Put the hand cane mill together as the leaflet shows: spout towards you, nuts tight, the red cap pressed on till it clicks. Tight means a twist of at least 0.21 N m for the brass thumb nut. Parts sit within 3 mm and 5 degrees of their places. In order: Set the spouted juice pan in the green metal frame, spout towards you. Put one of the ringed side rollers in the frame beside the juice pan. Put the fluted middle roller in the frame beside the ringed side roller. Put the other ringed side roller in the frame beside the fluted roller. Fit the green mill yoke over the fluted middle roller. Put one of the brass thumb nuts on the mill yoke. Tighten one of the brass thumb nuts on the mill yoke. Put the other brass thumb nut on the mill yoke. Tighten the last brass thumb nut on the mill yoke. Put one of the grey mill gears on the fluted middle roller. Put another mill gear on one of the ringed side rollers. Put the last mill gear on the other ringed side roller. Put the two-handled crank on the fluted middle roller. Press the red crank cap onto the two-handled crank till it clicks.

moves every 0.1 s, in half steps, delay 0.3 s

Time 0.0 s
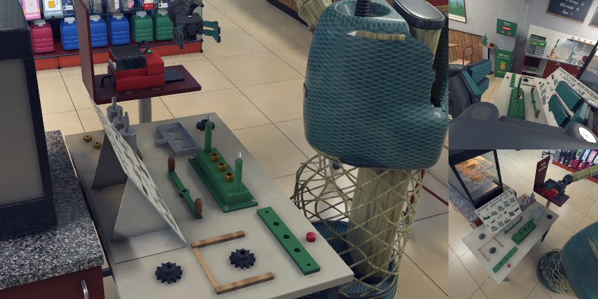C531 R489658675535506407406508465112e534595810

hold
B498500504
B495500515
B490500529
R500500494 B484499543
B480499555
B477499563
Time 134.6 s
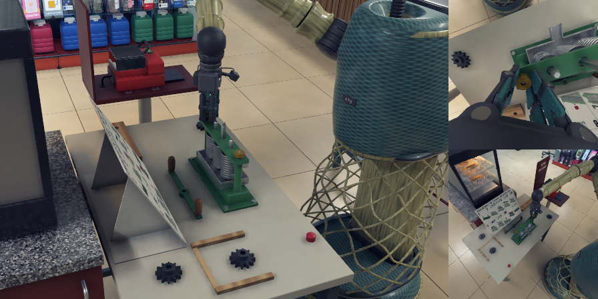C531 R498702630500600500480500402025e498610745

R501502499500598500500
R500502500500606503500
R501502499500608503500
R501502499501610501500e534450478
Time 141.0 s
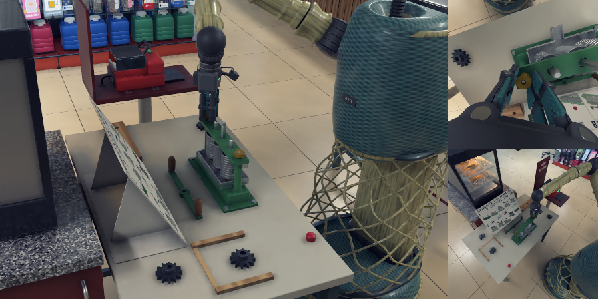C531 R498701630500600500473500404027e495616746

R503500497500606500500
R501500499499606501500
R501500499500606503500
R501500499501608501500
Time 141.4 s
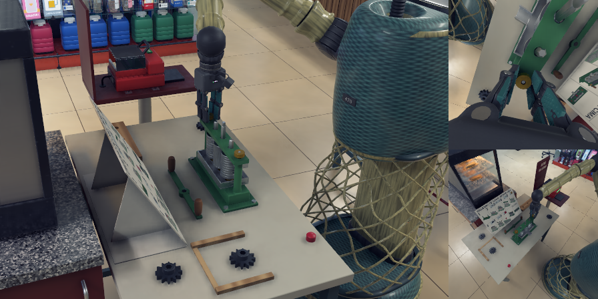C531 R498701630500600500412500453027e500608744

R500502497501608501500
R500502497500610503500e538446471
R501502499500612503500
R501502499500612503500
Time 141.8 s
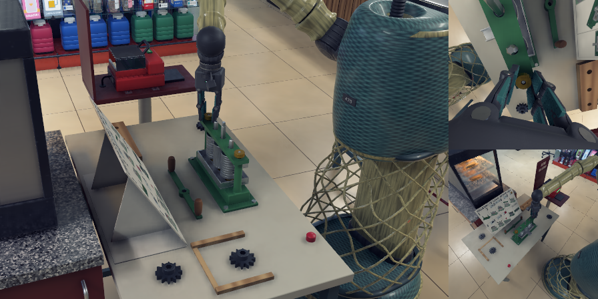C531 R498701630501600500405501531027e505599741

R501502499501614501500e552442459
R501502499501616501500
R501502499501616501500
R501502499501618501500e564444443
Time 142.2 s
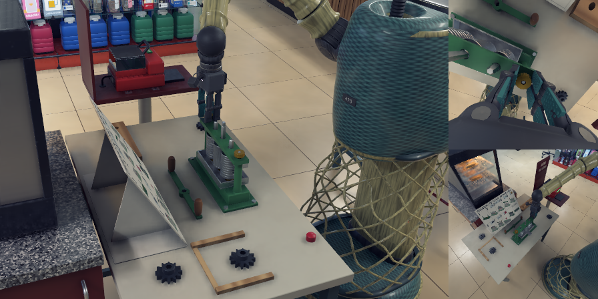C531 R498701630500600499460501592027e513588735

R501502501501616501500
R503502500501614501500
R503502500503614500500
R503502500503602500500e545476454
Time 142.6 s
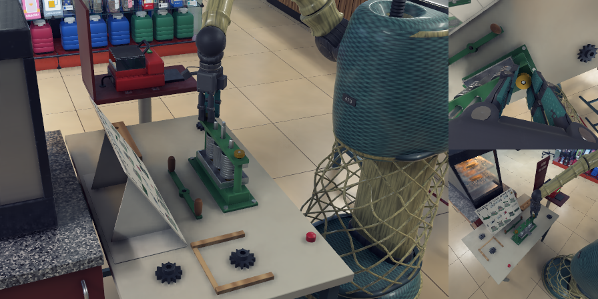C531 R498701630500600499546501589027e526576725

R503502500501584501500e514494485
R503502503501552501500e500500497
R503502503500520500500
hold
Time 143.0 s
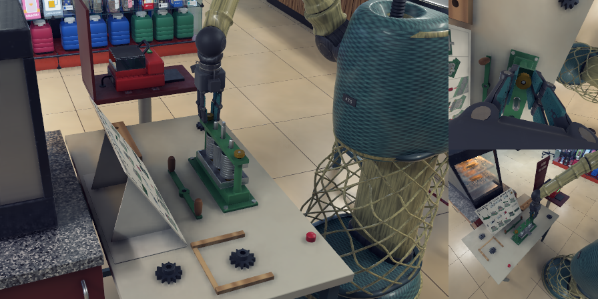C531 R498701630500600500596500529027e538568713

hold
R500500500500500500500
hold
hold
hold
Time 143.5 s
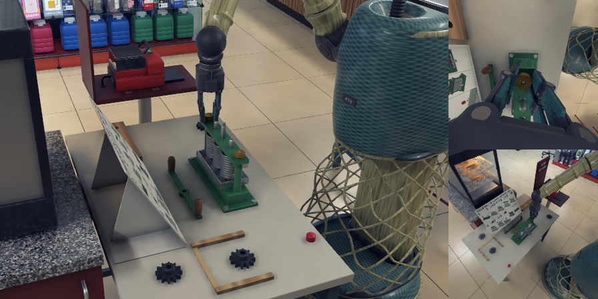C531 R498701630500600499599500513027e538568713

R500500500500500500500
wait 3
R501500501503472500512
R501502501503442500500
R503502503499416499500
R501500501499398499500
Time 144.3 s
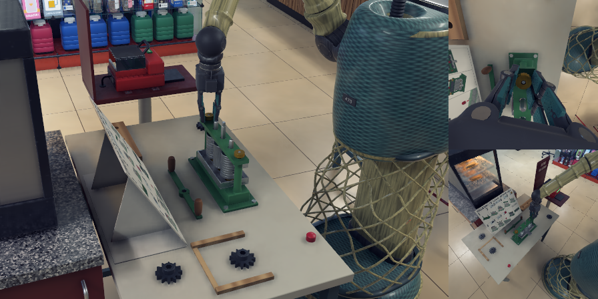C531 R498701630500600500599500515027e538568713

R500500500500392500500
R500500497501390499500
R500498497500390497500
R500500500499390499500
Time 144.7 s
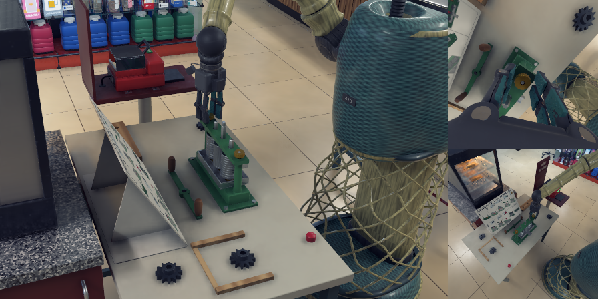C531 R498702630500600500568500573039e528574723

R500502500499388499500
R501500499500390500500
R501500499500390500500
R500500500501388499500
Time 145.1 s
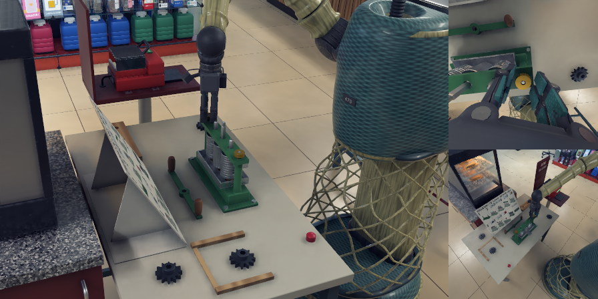C531 R498702630500600500491500600039e515586733

R500500500501388499500
R500500500500390497500
R501500499500392497500
R500500500500394500500
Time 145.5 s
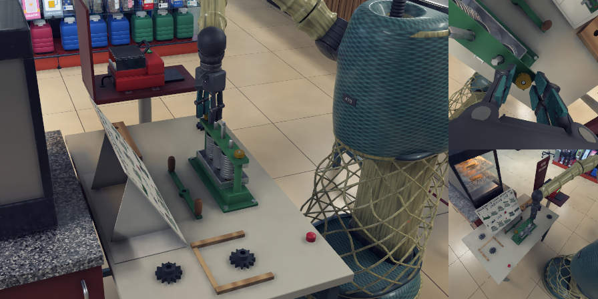C531 R498702630500600500420500560039e506598740

R500500500500394500500
R501500499501394499500
R501500499501394499500
R501502499500394497500
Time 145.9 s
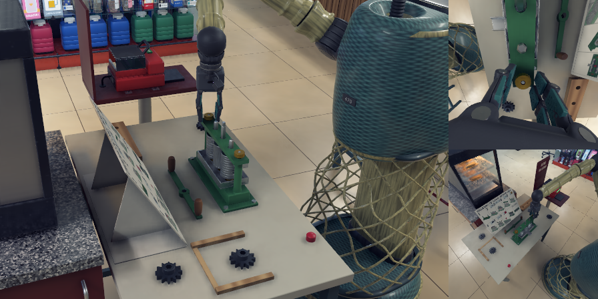C531 R498702630500600500402500482039e500607744

R500500500499394499500
R500500500500394500500
R501500499500394500500
R500500497501394499500
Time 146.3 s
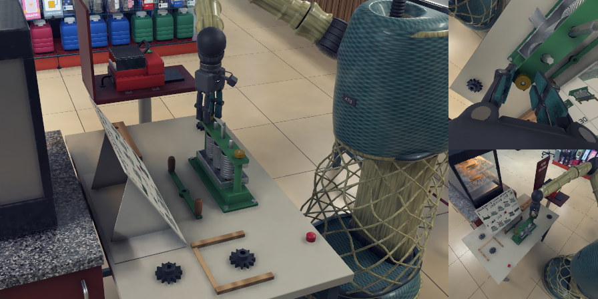C531 R498702630500600500444500417039e496615746

R500500500501396499500
R500500500500394500500
R500500500500400500500
R501500499500414500500
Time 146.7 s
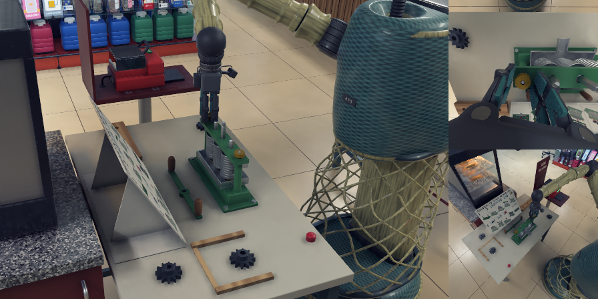C531 R498702630500600500521500402039e493622748

R501500499500438500500
R500500500500470500500
R501500501
hold
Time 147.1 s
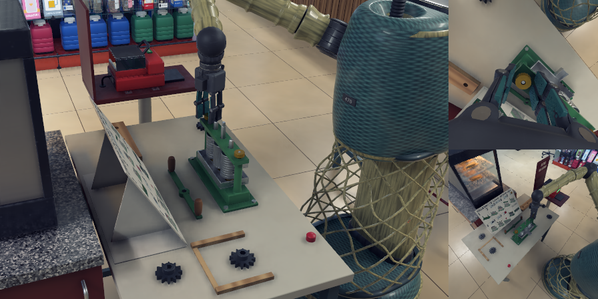C531 R498702630500600500579500438039e490627748

hold
R501500499500526500480
R501500499500554500500
R500500500500580500500
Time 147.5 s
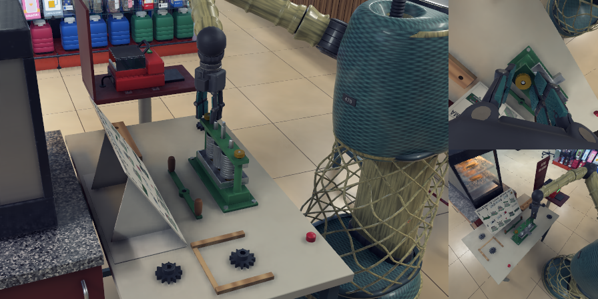C531 R498702630500600500583500444039e490628749

R500498500500598500500
R501498499501604501500
R501498499501606501500
R501498499499606501490e512474495
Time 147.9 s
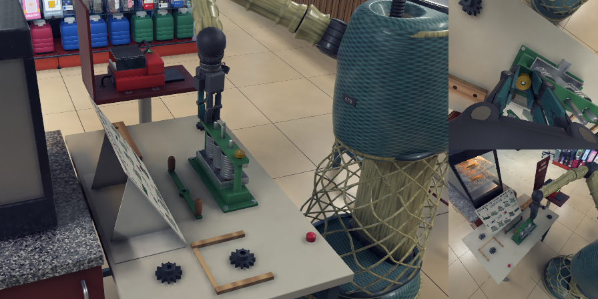C531 R498702630500600500550500413025e491626748

R500498500499606501500
R500498500500606500500
R501498499500606500500
R501498499501606501500
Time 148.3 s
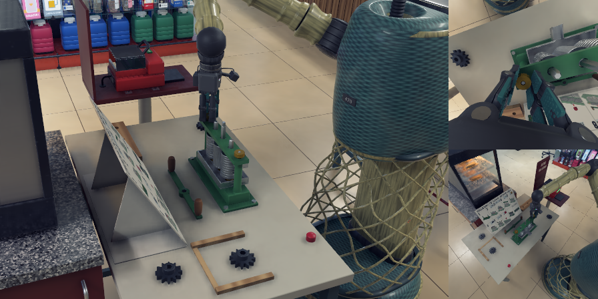C531 R498702630500600500473500404025e494619747

R501498499501606501500
R501498499500606503500
R501498499500606503500
R501498499500606503500
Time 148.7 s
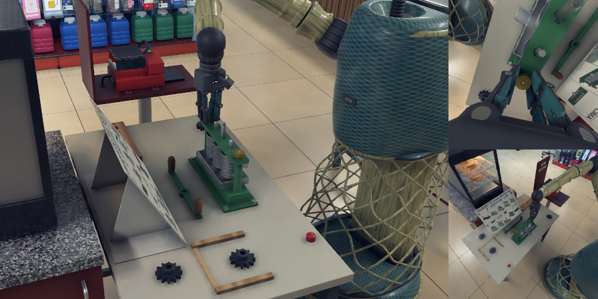C531 R498702630501600500412500453025e497612745

R501498499501604501500
R501498499501606501500
R501498499500608503500
R501498499500610503500
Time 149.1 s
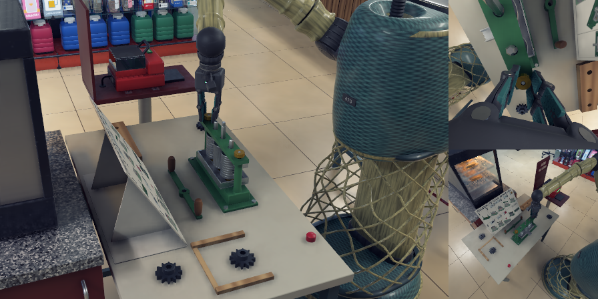C531 R498702630501600500405501531025e502604743

R501498499501610501500
R501500499501612501500
R501500499501612501500
R503500500501610501500
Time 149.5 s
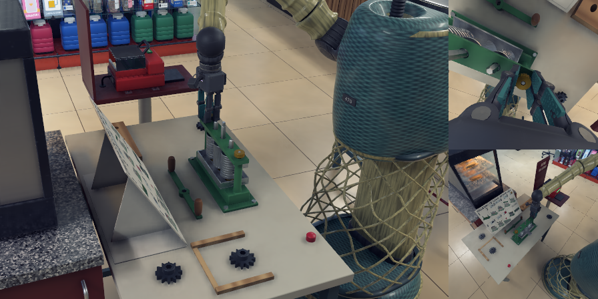C531 R498702630501600499458501591025e508594739

R503500500501610501500
R503500500503612500500e564442443
R503500500503610500500
R503500500504604502500
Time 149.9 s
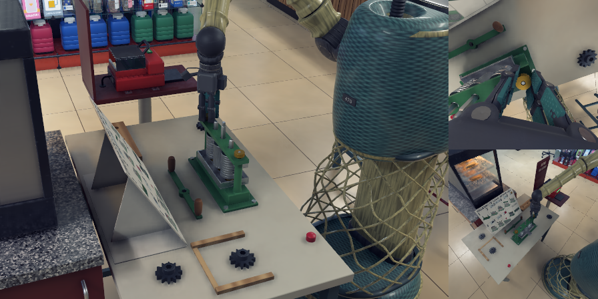C531 R498702630501600499539501592025e518583732

R503500500504590502500
R503500500503566500500
R503500500501534501500
hold
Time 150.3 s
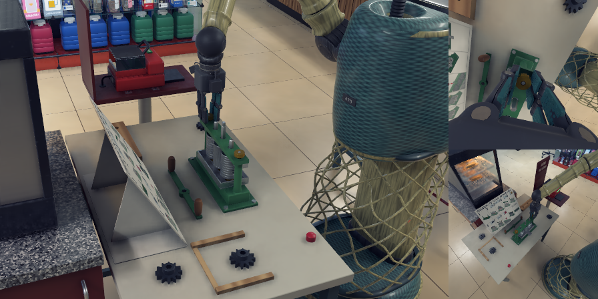C531 R498702630500600499593500536025e531572720

hold
R503500500501472499514
R503500500501444499500
R500500500500416500500
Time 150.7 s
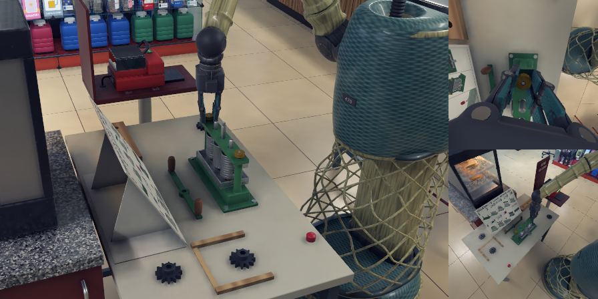C531 R498702630500600499599500513025e537568715

R500500500500396500500
R500498500500390500500
R500500500500390500500
R500500500500390497500
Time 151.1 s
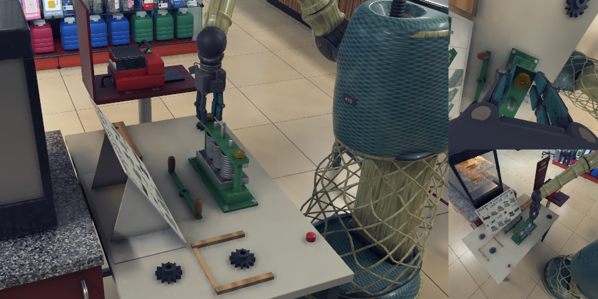C531 R498702630500600500582500558039e530573721

R499500499500388497500
R499500499500388500500
R501500499500390500500
R503500500501390499500
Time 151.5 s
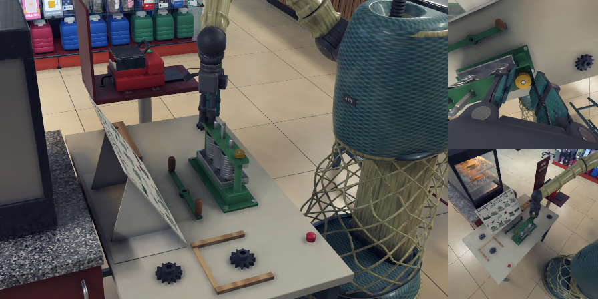C531 R498702630500600500511500599039e517584732

R500500500500388497500
R500500500499390499500
R500500500500394500500
R501500499500394500500
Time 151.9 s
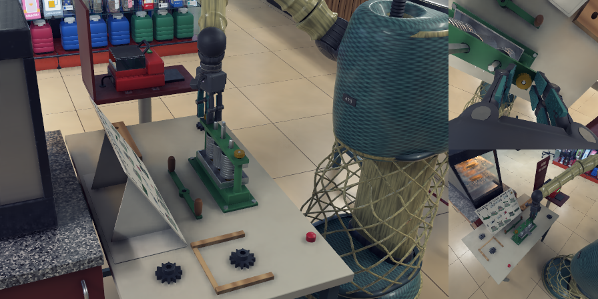C531 R498702630500600500433500574039e507596739

R501500499501394499500
R500500500501394499500
R500500500501394499500
R501500499501394499500
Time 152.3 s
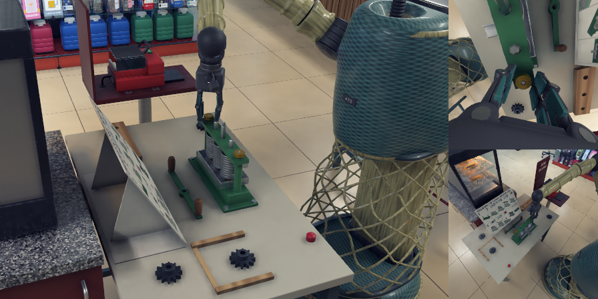C531 R498702630500600500400500503039e501606744

R501500499499394499500
R500502500499394499500
R500500500501394499500
R501500499501394499500
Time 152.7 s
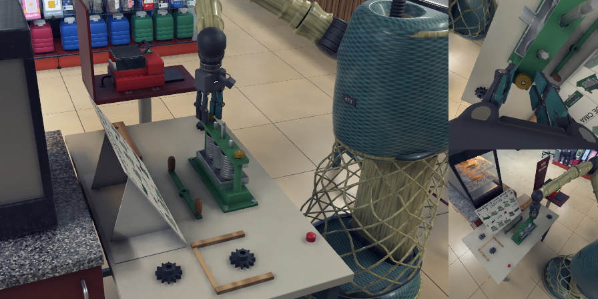C531 R498702630500600500429500430039e496614746

R501500499500394500500
R500500500500394500500
R500500500500394500500
R501500499501400499500
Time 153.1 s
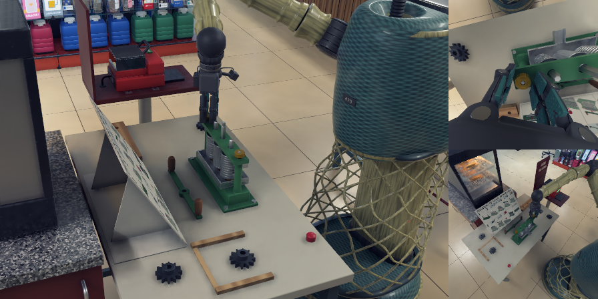C531 R498702630500600500501500400039e493621747

R501500499501412499500
R500500500500434500500
R500500500500466500500
hold
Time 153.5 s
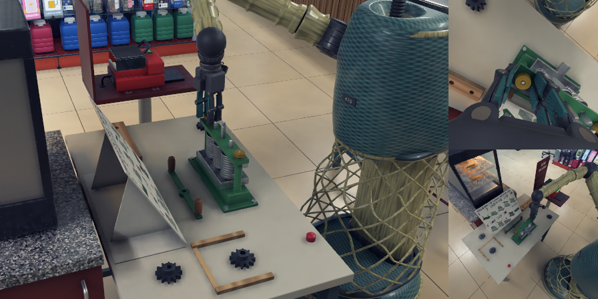C531 R498702630500600500570500429039e491627748

hold
hold
R501500499500526500473
R501500499500554500500
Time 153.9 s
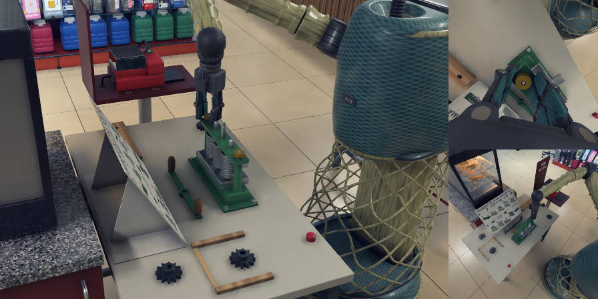C531 R498702630500600500585500447039e490629749

R500498500499578501500
R500498500499596501500e507482499
R501498499501604501500
R501498499500606500500
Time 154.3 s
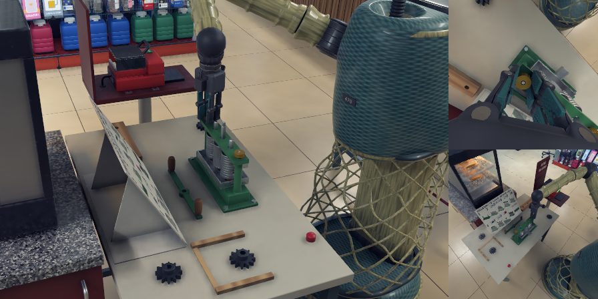C531 R498702630500600500567500426025e490627748

R501498499500606500500
R501498499501606501500
R501498499501606501500
R501498499500604500500
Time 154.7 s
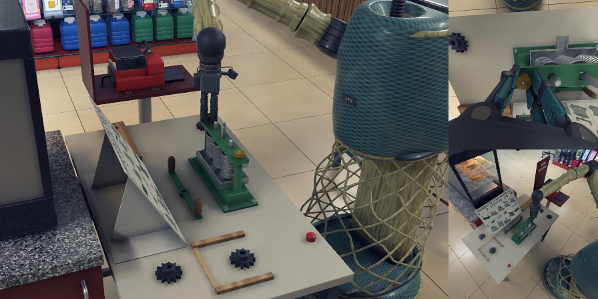C531 R498702630500600500495500400025e492622748

R501498499500604503500
R501498499500604503500
R501498499499606501500
R501498499499606501500
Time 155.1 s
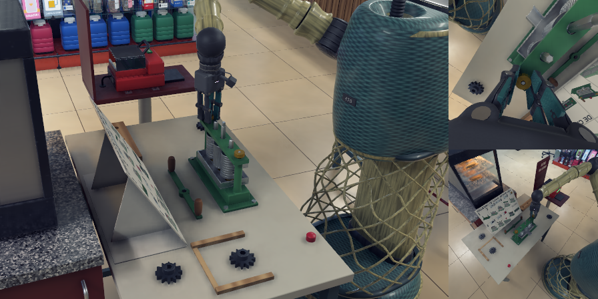C531 R498702630500600500425500433025e496615746

R501498499500606503500
R501498499500608503500
R501498499500610503500
R501498499501610501500
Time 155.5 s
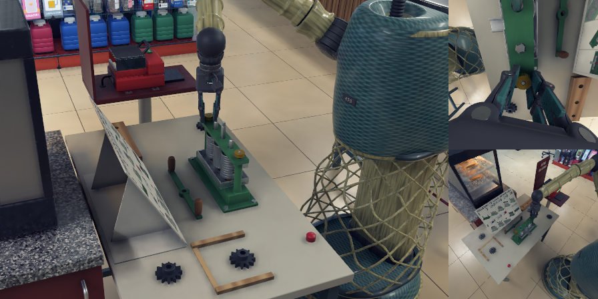C531 R498702630501600500400501507025e500607744

R501498499501610501500
R501498499501610501500
R501498499501596501500
R501498499501568501500
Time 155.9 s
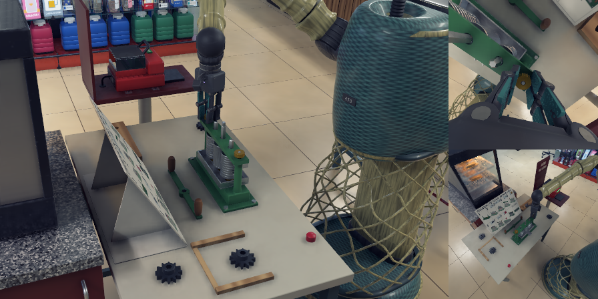C531 R498702630501600500438501578025e505598740

R501498499501546501500
R500498500501540501500
R501498499501538501500
R501498499501538501500
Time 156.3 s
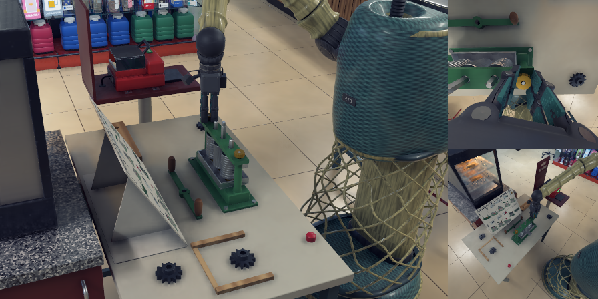C531 R498702630501600499495501600025e512589736

R501498499501538501500
R501498499501538501500
R501498499501534501500
R501498499501524501500
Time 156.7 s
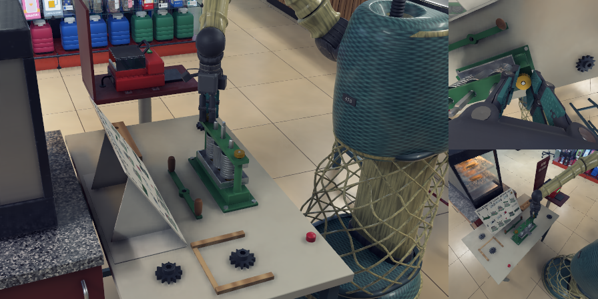C531 R498702630501600499524501597025e516585733

R501498499501516501500
R501500499500498500500
hold
hold
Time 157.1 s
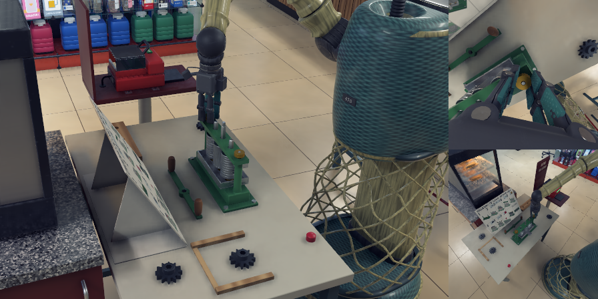C531 R498702630500600500543500590025e519582730

hold
hold
R501500499500508500500
R501500499500518500500
R501500499500520500500
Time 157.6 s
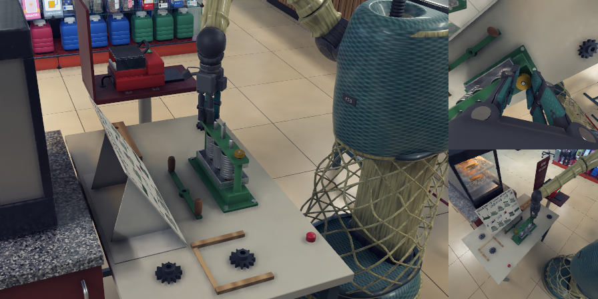C531 R498702630500600500543500590025e519582730

R501500499500516500500
R501500499500510500500
R501498499500508500500
hold
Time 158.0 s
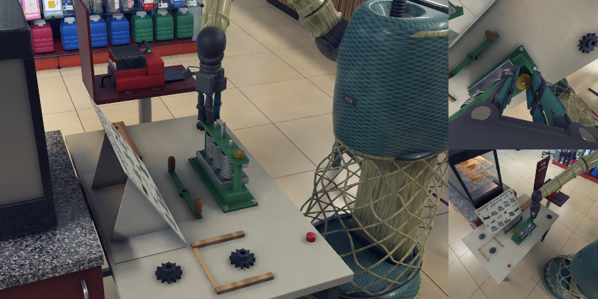C531 R498702630500600500551500586025e520581729

hold
R501498499500504500521
hold
hold
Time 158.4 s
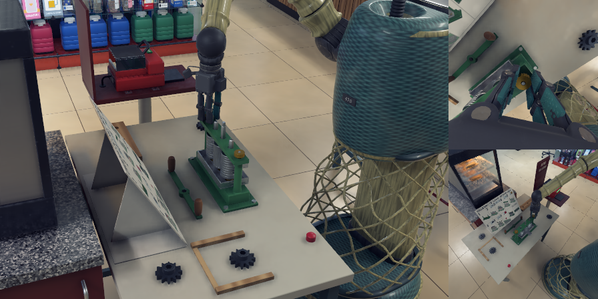C531 R498702630500600500554500584025e521580729

R500500500
R500500500500500500500
R500500500
hold
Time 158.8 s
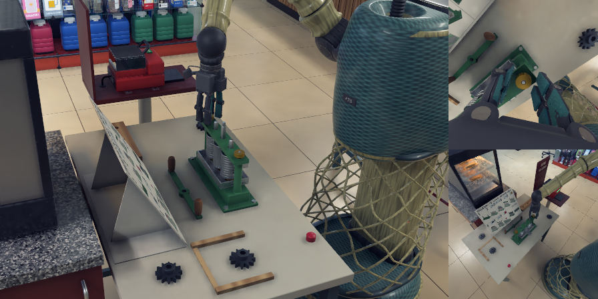C531 R498702630500600500555500584046e521580728

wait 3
R500500500
hold
hold
R500494500
R500488500
R501480501
R501472499
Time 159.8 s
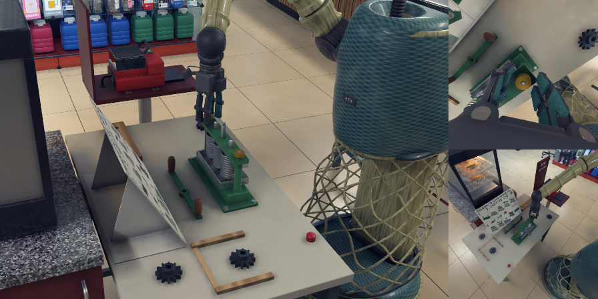C531 R498702630500600500555500584046e521580728

R499462487501498501500
R497458470503496503500
R496460447505492506500
R491464430507488510503
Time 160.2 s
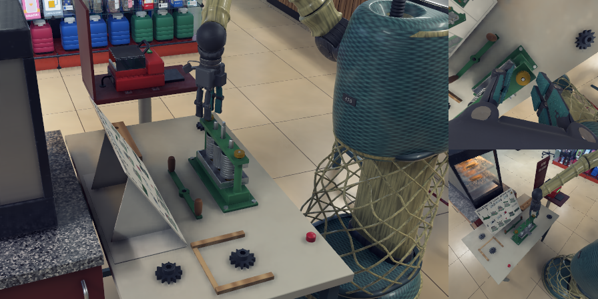C531 R498697630500600500554500584046e522579730

R489478416509484516500
R489490407509482519505
R490498405507482520500
R489504407507482520505
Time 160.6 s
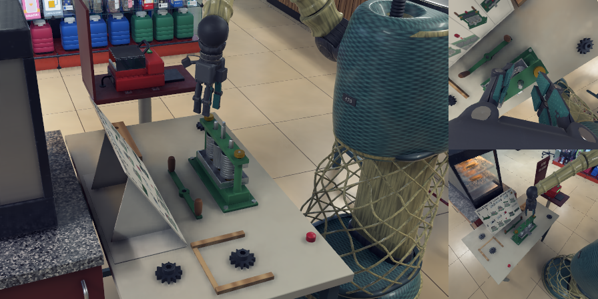C531 R496689618494600503548500588049e525577721

R488508409507480520500
R488510406505480520505
R488508406505480520500
R489508410505480520505
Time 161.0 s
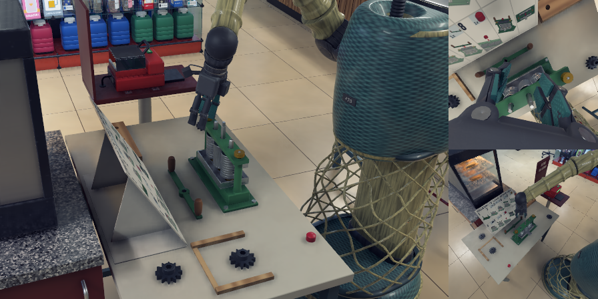C531 R494689598479597508536500593057e530577699

R489510407503480521500
R488512403502480523505
R487512402500480524500
R488514403500480524505
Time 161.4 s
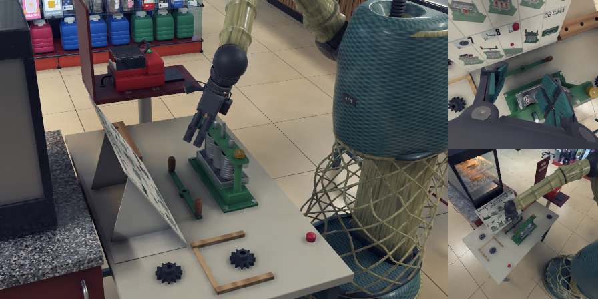C531 R491690578464593508522499598067e535582679

R488514406502480523500
R488514409500480521500e536536427
R487514407497480521500e533540432
R490514405496480522500e509554444
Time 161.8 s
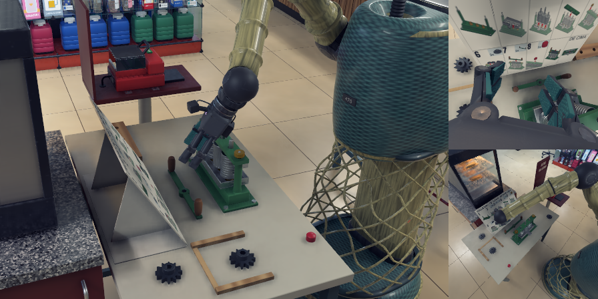C531 R488693556448586504507500600077e542589660

R488516406497480524500e485566454
R488516409496480522503e471572462
R487516407495480521500e474576462
R488518406495480521500e481584458
